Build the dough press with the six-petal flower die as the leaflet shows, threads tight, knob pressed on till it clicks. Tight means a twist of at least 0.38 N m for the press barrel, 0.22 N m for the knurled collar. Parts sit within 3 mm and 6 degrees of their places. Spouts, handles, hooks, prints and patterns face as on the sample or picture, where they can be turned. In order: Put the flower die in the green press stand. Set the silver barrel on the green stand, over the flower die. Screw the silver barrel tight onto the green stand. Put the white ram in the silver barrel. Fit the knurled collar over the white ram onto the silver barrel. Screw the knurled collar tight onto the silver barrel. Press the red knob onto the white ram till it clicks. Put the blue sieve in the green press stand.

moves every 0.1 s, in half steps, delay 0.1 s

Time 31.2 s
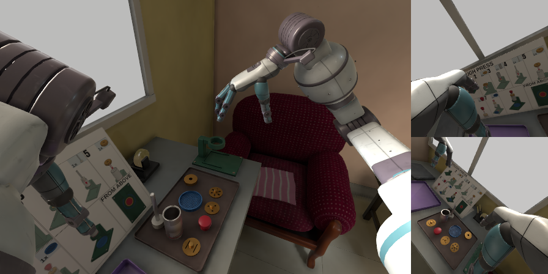C532 R529566382500600500401500515119t521486652i530630654m506630655e637586402 L434569297500600500599500486119t522514652i530370654m506370654e470542181

hold
R500496500 L500496500e498506503
R500488500e489500502 L502486501e496518507
R502476501e483496504 L503474499e495520511
R502464501e481486504 L502464501e496512514
R501452498e485470505 L500452500e499498516
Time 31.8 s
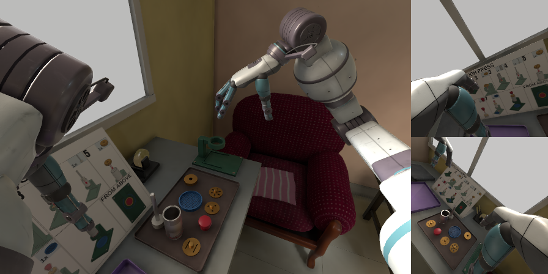C532 R529562382500600500401500515119t521486652i530630654m506630655e635585402 L435566297500600500599500486119t522514652i530370654m506370654e469544182

R501444498e483460504 L503446499499500502500e501490517
R503438499e482456505 L501438498e503486518
R500440500502500501500e485456505 L500440500e504480517
R500448500e489458502 L499448502e505476515
R500450500e492458502 L499452502e504476512
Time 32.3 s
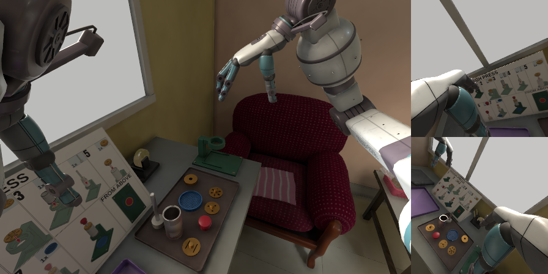C532 R530548381500600500401500514119t521486652i530630654m506630655e631575403 L435551297500600500599500486119t522514652i530370654m506370654e469541187

R500450500e492458502 L500450500e505474510
R500450500e494456501 L500450500e505472510
R500450500e494456501 L500450500e505470510
R502450501e494456501 L500450500e505470510
R502456501e497460501 L500454500e506472509
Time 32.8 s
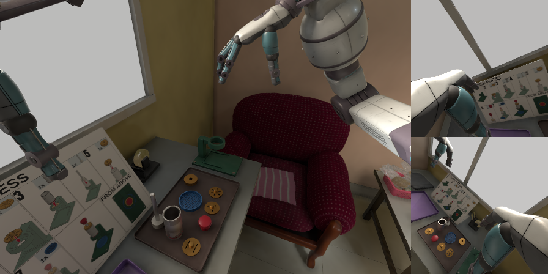C532 R530535381500600500401500514119t521486652i530630654m506630655e629564404 L435538297500600500599500486119t522514652i530370654m506370654e471535190

R500456500e497460501 L500456500e506472509
R500452500e494458501 L500452500e508472510
R500452500e496456500 L502452501e508472510
R500452500e497456501 L500454500e510472511
R500456500e497458501 L500458500e511476512
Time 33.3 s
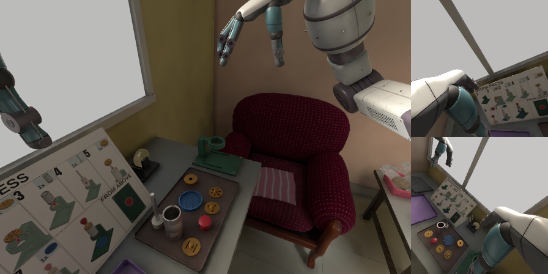C532 R530524382500600500401500514119t521486652i530630654m506630655e627554404 L435526297500600500599501486119t522514652i530370654m506370654e472527192

R500460500e498462499 L500462500e511482512
R497470501e501468498 L499474502e512488510
R497484501e499482497 L497488501e510502514
R497496501498500499500e494496498 L497502501501500498500e506516513
Le502518511
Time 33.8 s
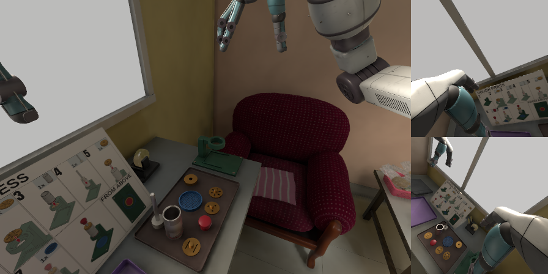C532 R530516381500600500401500514119t521486652i530630654m506630655e627545404 L435519297500600500599500486119t522514652i530370654m506370654e475523195

hold
L500492500499500502500
hold
hold
L500498500
